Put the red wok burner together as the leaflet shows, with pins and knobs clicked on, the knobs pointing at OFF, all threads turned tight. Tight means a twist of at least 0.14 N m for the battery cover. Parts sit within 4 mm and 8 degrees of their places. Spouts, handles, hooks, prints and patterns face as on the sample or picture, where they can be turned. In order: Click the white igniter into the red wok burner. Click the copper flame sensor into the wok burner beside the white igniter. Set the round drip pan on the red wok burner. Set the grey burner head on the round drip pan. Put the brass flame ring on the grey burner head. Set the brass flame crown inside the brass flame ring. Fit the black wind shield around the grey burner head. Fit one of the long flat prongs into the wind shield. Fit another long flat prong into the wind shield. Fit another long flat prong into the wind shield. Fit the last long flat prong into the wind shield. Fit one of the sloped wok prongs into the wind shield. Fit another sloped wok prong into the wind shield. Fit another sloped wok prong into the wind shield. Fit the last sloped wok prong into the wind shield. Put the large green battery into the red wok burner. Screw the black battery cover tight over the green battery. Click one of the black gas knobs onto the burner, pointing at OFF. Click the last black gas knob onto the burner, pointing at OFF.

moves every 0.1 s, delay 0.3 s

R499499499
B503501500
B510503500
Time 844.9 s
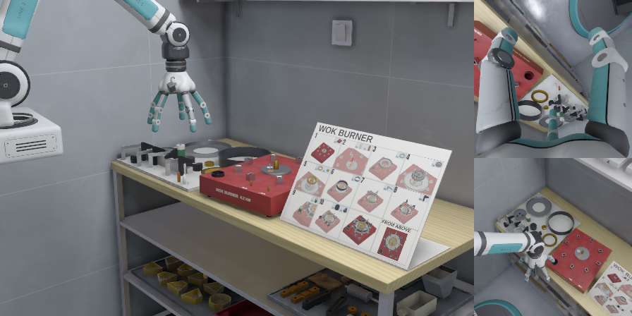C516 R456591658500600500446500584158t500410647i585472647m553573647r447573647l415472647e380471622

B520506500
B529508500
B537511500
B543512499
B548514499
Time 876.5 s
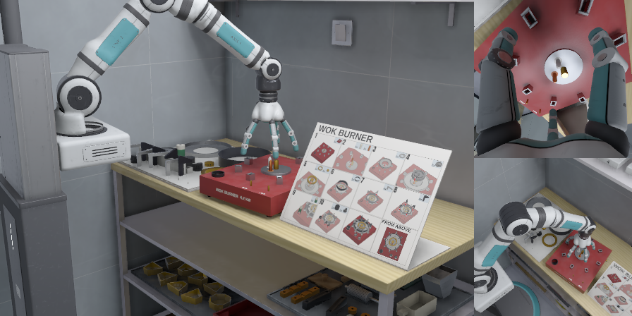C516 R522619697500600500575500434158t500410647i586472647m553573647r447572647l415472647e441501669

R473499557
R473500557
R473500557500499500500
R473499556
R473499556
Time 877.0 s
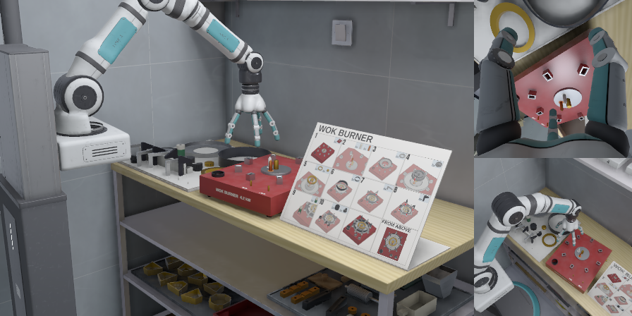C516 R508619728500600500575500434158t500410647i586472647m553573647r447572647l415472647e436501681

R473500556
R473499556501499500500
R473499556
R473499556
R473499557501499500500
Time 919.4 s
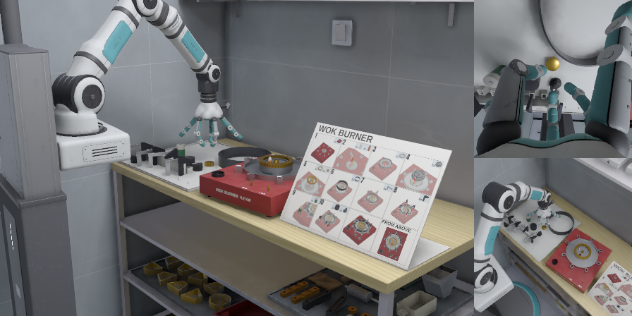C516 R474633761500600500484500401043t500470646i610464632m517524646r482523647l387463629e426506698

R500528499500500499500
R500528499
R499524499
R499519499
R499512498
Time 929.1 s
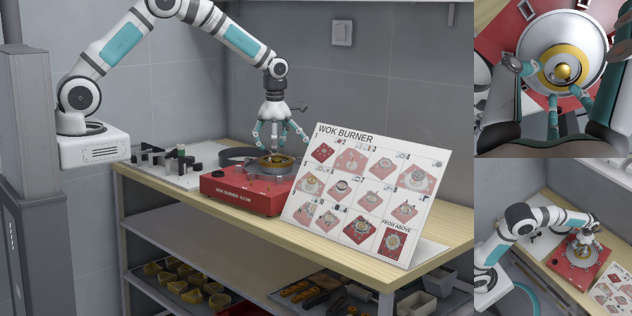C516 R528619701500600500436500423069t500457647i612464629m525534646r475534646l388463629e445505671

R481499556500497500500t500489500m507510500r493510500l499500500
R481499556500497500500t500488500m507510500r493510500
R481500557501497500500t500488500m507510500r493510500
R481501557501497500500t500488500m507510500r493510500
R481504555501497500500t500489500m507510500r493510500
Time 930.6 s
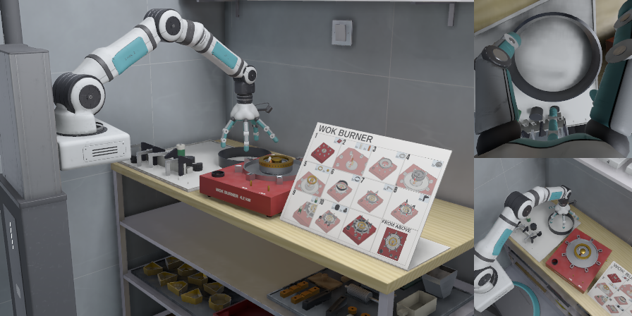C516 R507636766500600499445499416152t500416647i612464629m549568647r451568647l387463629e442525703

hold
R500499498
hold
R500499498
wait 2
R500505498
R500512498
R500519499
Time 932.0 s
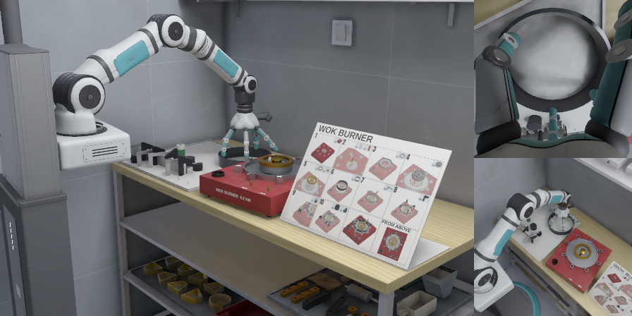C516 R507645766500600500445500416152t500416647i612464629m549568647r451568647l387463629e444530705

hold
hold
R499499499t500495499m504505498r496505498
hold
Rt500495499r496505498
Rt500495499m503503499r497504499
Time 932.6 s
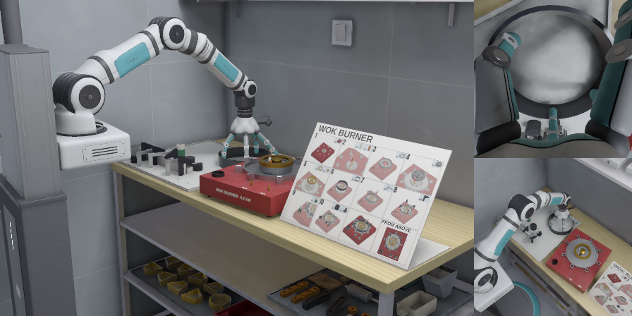C516 R507647766500600500445500416153t500416647i612464629m549568647r451568647l387463629e445531705

Rm503504499r497505498
Rt500496498m503504498r495506497
Rt500493497m505506497r494508496
Rt500490496m506508496
Rt500490495
Rt500488494
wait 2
R500490499
R500479499
R500465499
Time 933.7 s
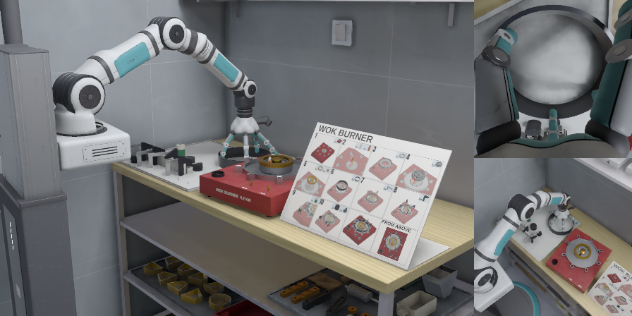C516 R507647766500600500445500416158t500411645i612464629m552572646r448572646l387463629e445531705

R500455498
R502445493
R505443483
R511452466500499500500
R515467451
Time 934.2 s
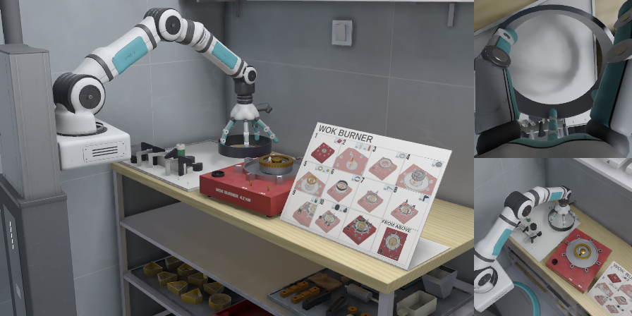C516 R507629765500600500445500416158t500410645i612464629m552572646r448572646l387463629e441521701

R518482441
R519491438
R520496437
R520498437500499500500
R520499437
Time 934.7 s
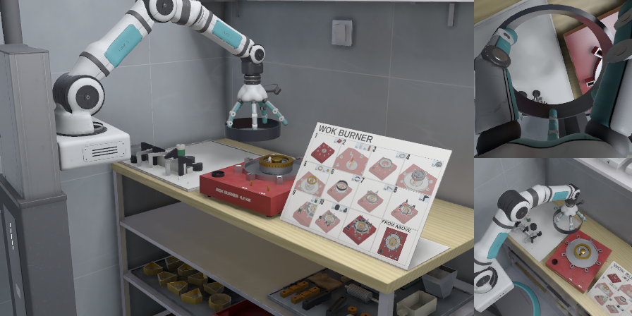C516 R516614740500600500446500416158t500410645i612464629m552572646r448572646l387463629e440508686

R519499437
R519501438499500500500
R518505442
R514513455
R509520469
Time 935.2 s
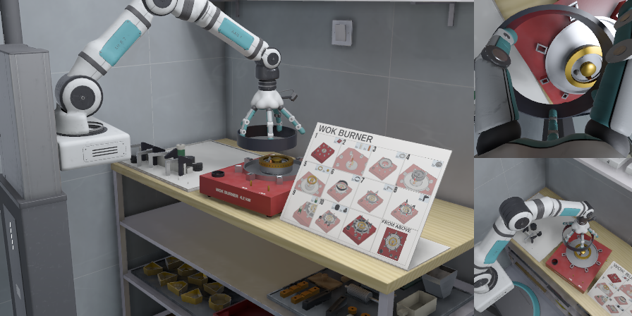C516 R525614709500600501447500415158t500410645i612464629m552572646r448572646l387463629e442504675

R504521485
R501517495
R499509500
R498502500
R498498500500499500500
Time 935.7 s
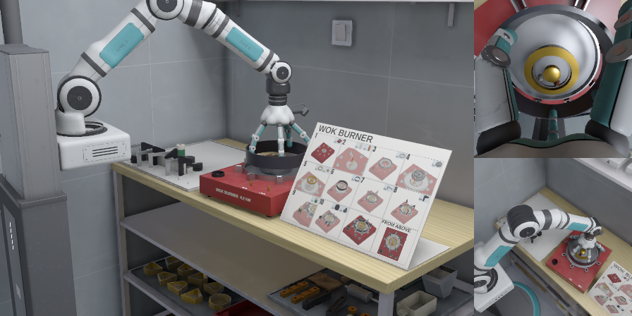C516 R531624692500600500447500415158t500410645i612464629m552572646r448572646l387463629e448507667

hold
hold
hold
hold
R499498500
hold
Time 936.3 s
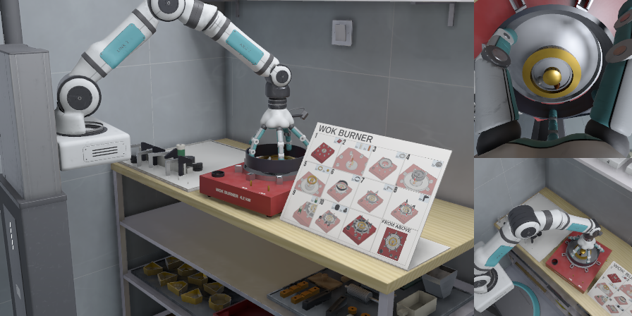C516 R531625692500600500448500415158t500410645i612464629m552572646r448572646l387463629e449507668

R499498500
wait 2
R499499500
R498502500
R498504500
R499504500
R499503500
R499504499
R499504499
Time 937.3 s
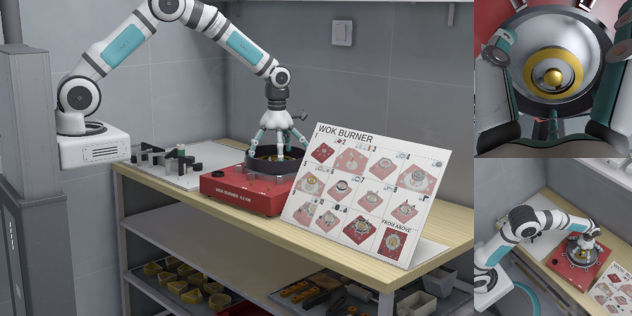C516 R531627692500600500448500415158t500410645i612464629m552572646r448572646l387463629e449508668

R500504499
R500503499
R499504499
R499503499
R499501500
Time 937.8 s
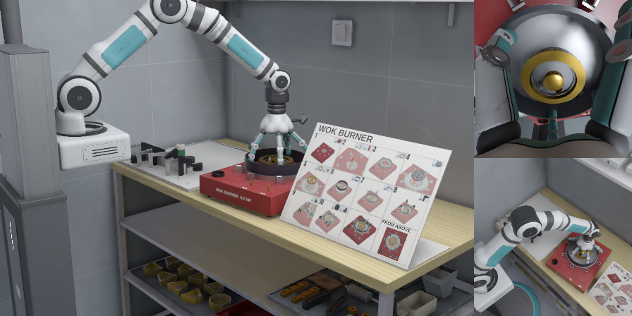C516 R531630692500600500448500415158t500410645i612464629m552572646r448572646l387463629e450509668

hold
hold
Rt500496499m501502499r499501499
Rt500506502m497496501r503496501
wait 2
R499500499
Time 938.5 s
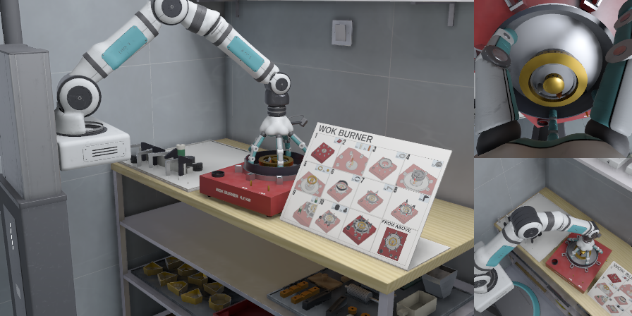C516 R531631693500600500448500415158t500410645i612464629m552571646r448571646l387463629e451510669

hold
hold
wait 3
R499490499t500501499m499499499r501499499
R498481500t500505499m497496499r503496499
R491473504500499500500t500508499m495493499r505493499
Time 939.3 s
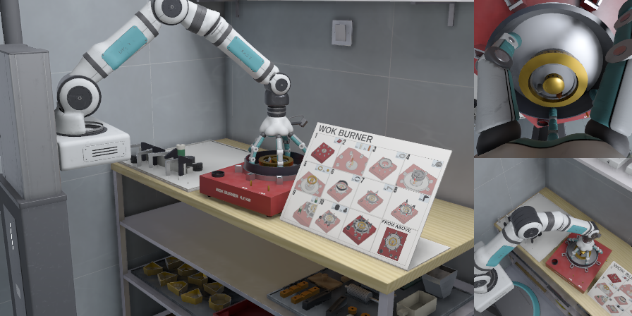C516 R531632692500600500448500415152t500416647i612464629m550568647r450568647l387463629e451510669

R480471510500496500500t500510500m494492500r506492500
R464477520500491500500t500509500m494491500r506491500
R450487528500486500500t500507500m493491500r506491500
R444495532500483500500t500505500m493491500r507491500
R443498532500483500500t500505500m493491500r507491500
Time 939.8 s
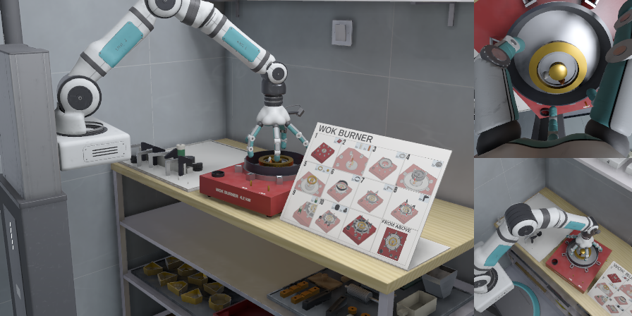C516 R527622695500600500450500413136t500424646i612464629m545561646r455562647l387463629e445504668

R443499531500483501500t500506500m493490500r507491500
R443499531500483501500t500508500m493490500r507490500
R443499531501483501500t500508500m493490500r507490500
R443499532501483501500t500508500m493490500r507490500
R443499532500484501500t500508500m493490500r507490500
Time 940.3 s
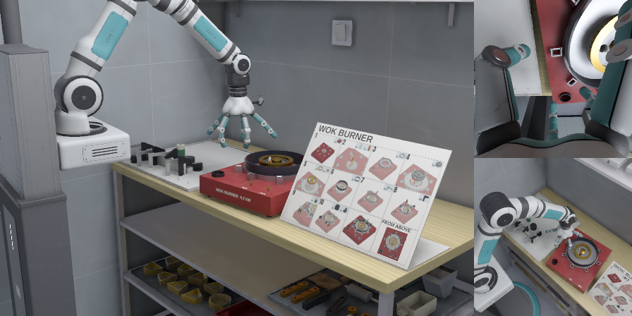C516 R495618713501600499481499402104t500435646i612464629m534547647r466547647l387463629e424492673

R443500531500484500500t500509500m493490500r507490500
R443499531501483500500t500510500m493490500r507490500
R443499531501483501500t500511500m493490500r507490500
R443499531501483501500t500511500m493490500r507490500
R444499532501483501500t500511500m493490500r507490500
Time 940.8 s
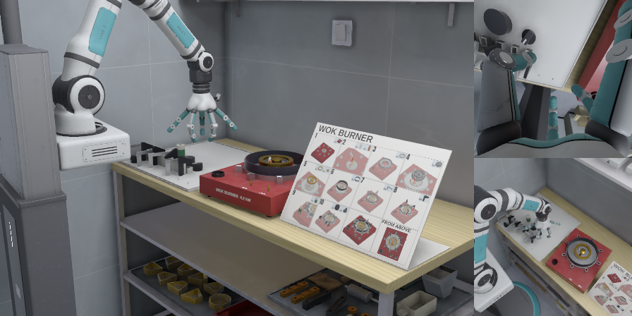C516 R464619731501600499512499401073t500448647i612464629m524533647r476533647l387463629e410487676

R443499532500484501500t500511500m493490500r507490500
R443501532500484501500t500511500m493491500r507491500
R445505531501484501500t500512500m496495500r504495500
R448511530501484501500t500512500m497497499r503496499
R458519524500486501500t500512500
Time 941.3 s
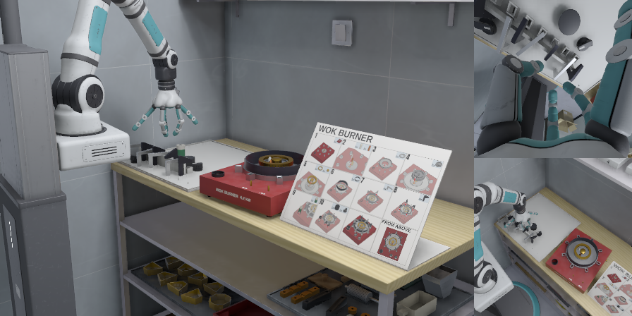C516 R436618746501600500540499408042t500463647i612464629m515520647r485520647l387463629e402487679

R471525517500489501500t500502499m498497499r502497499
R485524509501494501500t500506496i497501503m495493496r505493496l502501502
R494519503t500502500i501500500m500500501r500500501l500500499
R499510500t500504499i500500501m499498499r501498499l501500500
R500503499t500509496i496501503m497495496r504495496l504501503
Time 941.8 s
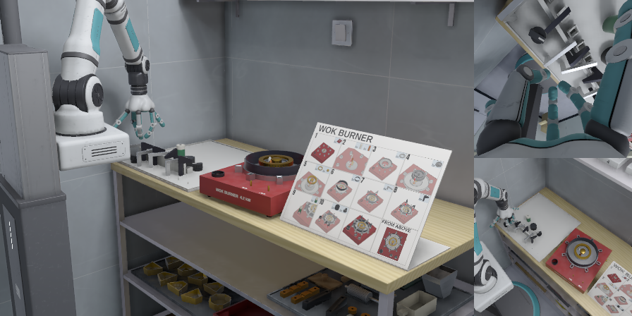C516 R411628761501600499564499423021t500479646i612464629m510514646r490514646l387463629e396492693

Rt500499501i500500499m502502501r498502501l499499499
Rt500498501m501502501r499502501
Rt500502499i503499497m498498499r502499499l501500501
Rt500512493i500499500m493491494r507491494l504502504
Rt500514492i497501503m492490492r508490492l506502505
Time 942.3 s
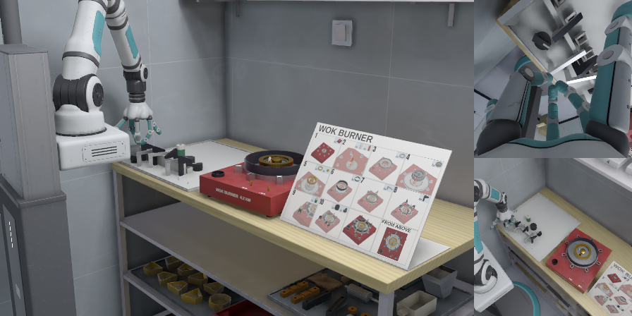C516 R410632762500600500564500423009t500486643i608465634m507509644r493509644l390464631e397493695

R501499498t500508495i495502504m494493495r505493495l506502505
Rt500490507i504499496m504509505r496509505l496499496
Rl494498495
Ri508497493
Ri505498495
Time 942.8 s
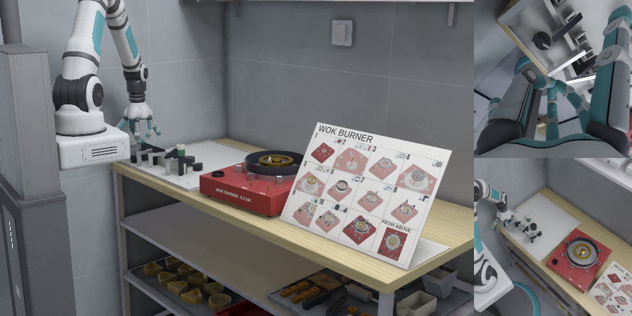C516 R410632761500600500564500423000t500493639i604466637m506505642r494505642l394465635e397493695

R499502499500499500500
R499508499
R500513499
R500517499
R500517499
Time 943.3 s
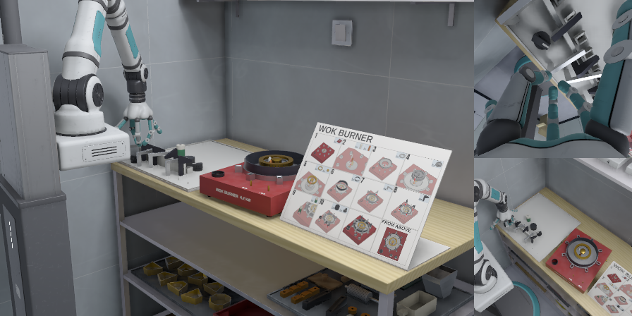C516 R410633762500600500564500424018t500483647i612463630m510514647r490514647l387463629e397494696

R500514499
R500508499
R500503499
hold
hold
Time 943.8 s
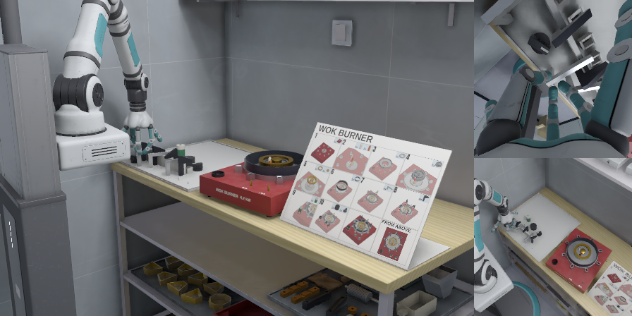C516 R410641762500600500565500424018t500483647i612463629m510514647r490514647l387463629e398497701

Rt500502500m499498500r501498500
Rt500505500m497496500r503496500
Rr503495500
Rt500505500m497495500r503495500
Rt500505500m497495500r503495500
Rt500501500m496495500r504495500
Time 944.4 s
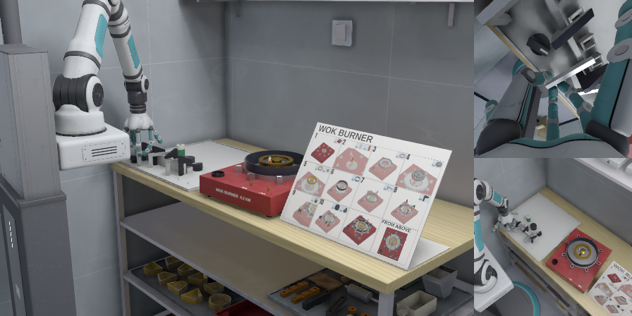C516 R410642762500600500565500424012t500487647i612463629m508511647r492511647l387463629e398498701

Rt500505497i500500501m497496497r503496497
Rt500512492i498501502m493491492r507491492l505502504
Rt500519487i495502505m490487488r510487488l506502505
Rt500519487i494502505m490486488r510486488l506502505
Ri494502505m490486489l506502505
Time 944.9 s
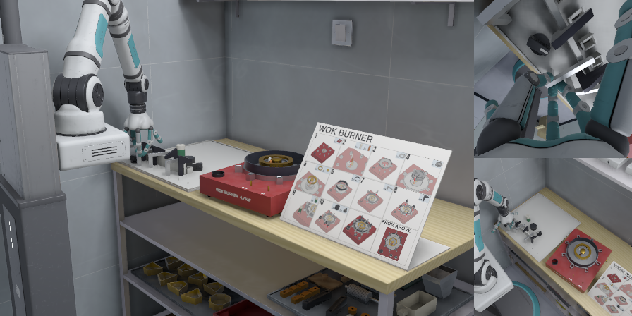C516 R410642762500600500565500424006t500488647i613463629m507509647r494509647l388464630e398498701

Ri494502505r510486489l506502505
Ri494502505l506502504
Ri494502504l506502504
Ri494502504l506502504
R500497498i494502504l507502504
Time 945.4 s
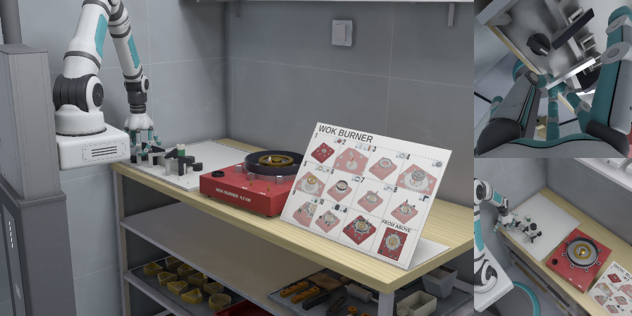C516 R410642762500600500565500424005t500490646i604466636m506508646r494508646l397467637e398498701

R500490498i493502504l507502504
R499480499i493502504l507502504
R499466499l506502503
R500455498500499500500i495502502
R505445495500496500500
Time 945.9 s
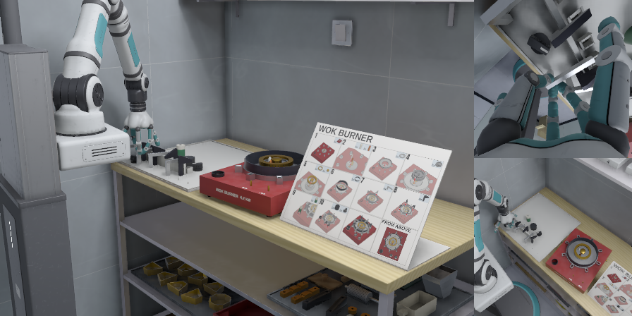C516 R410638762500600500565500424005t500490646i595469643m506508646r494508646l407470643e397496699

R513442490500493500500
R529453481500486500500
R544470471500480500500
R553485466500478500500
R556493464500478500500
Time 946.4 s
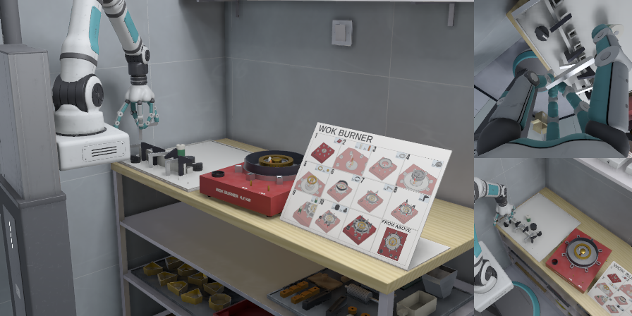C516 R416612757500600501573500432005t500490646i589471645m506508646r494508646l411471645e396486680

R557498463500477500500
R558499463501477500500
R558500463501477500500
R557500463501478499500
R557500463500478499500
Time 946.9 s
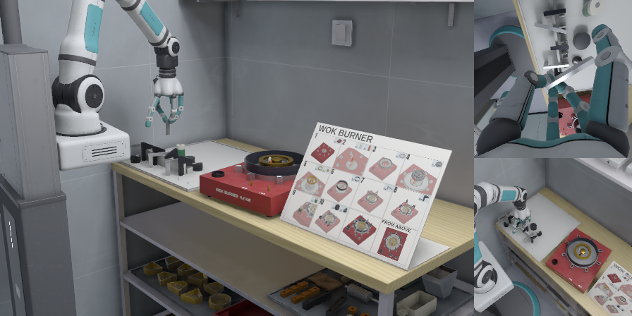C516 R446608739498600502595502468005t500490646i589471645m506508646r494508646l411471645e401484670

R557500463500477499500
R558501463500477499500
R558500463501477499500r509485489
R558500463501477499500
R557500463501477499500
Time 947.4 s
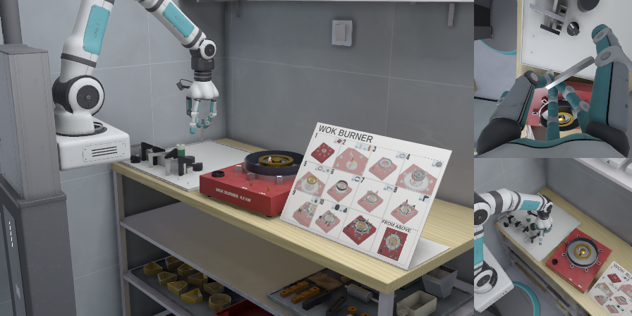C516 R477608719497600502600503509005t500490646i589471645m506508646r494508646l411471645e412486668

R557500463501478499500
R557500463501478499500
R557500463501477499500
R557500463501478499500
R557500464500483499500
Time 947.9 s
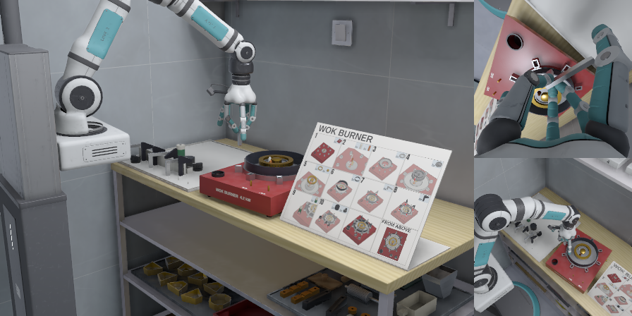C516 R508608700496600504587501550005t500490646i589471645m506508646r494508646l411471645e429492666

R556500464500489499500
R555502464500495499500
R553506466
R542514473500500499500
R528522482
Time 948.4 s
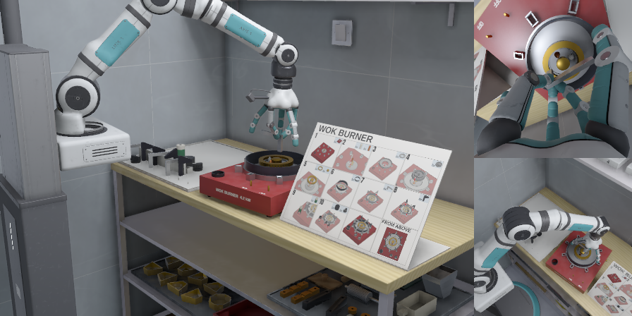C516 R538608681495600504570500571005t500490646i589471645m506508646r494508646l411471645e449506661

R513523491
R503519498
R499509500
hold
R499499500
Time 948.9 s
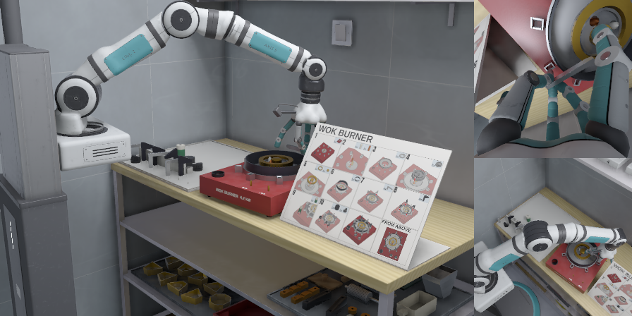C516 R552618672496600504570500571005t500490646i589471645m506508646r494508646l411471645e460519658

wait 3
R498499501
hold
Rm491485489r509485490
hold
hold
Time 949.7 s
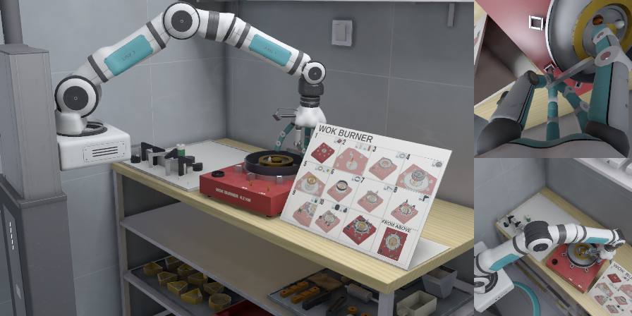C516 R552620672496600504570500571005t500490646i589471645m506508646r494508646l411471645e460519658

R498500500499499500500
R498502500498499499500
R499504501498499499500
R499504501
R499505500499500500500
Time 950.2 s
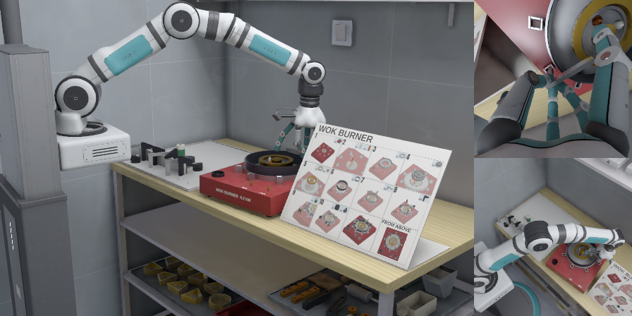C516 R552620672496600503570501572005t500490646i589471645m506508646r494508647l411471645e460519659

R499504499
R499504500
R499504500
R498505500
R499504499
